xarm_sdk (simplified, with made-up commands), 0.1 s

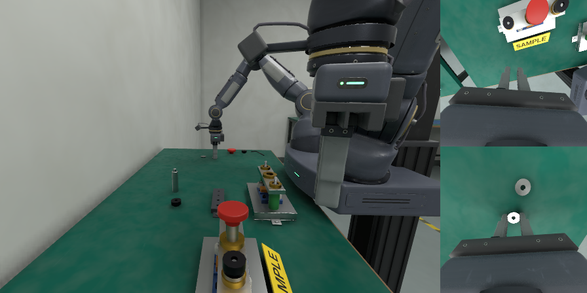R 459 -342 14, 0 0 -100, 9 -100 0, 25. L 302 486 217, 0 0 -100, -35 -94 0, 15. Base. Camera 413 696 314, 2 -97 -23, -100 -2 1
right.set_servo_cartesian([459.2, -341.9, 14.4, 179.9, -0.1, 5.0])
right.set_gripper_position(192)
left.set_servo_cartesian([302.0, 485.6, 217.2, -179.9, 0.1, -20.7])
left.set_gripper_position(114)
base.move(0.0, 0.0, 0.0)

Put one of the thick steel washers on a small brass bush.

right.set_servo_cartesian([458.6, -341.2, 19.7, 180.0, -0.1, 5.0])
right.set_gripper_position(3)
left.set_servo_cartesian([302.0, 485.4, 217.3, -179.9, 0.1, -20.7])
base.move(0.0, 0.2, 0.0)
